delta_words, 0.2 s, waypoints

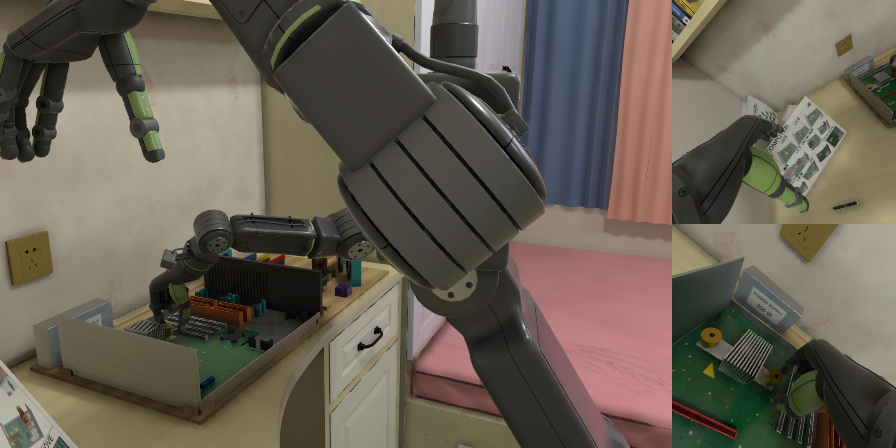R -326 472 1067, 0 100 0, -89 0 45, 18, tips 15 24 124, 15 70 126, 7 44 74, -10 40 66, -22 39 59. L -209 58 499, 0 100 2, 96 0 -27, 96, tips 15 12 123, 21 -106 124, 4 -106 125, -13 -107 122, -28 -104 102. Base. Camera 531, 0 25 97, 100 1 0

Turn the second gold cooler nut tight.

R left 21 up 1 near 7 tipaway 0 close 1t500500500i500499500m500500500r500500500l500500500 L right 1 up 1 away 1 tipaway 0 B500500500
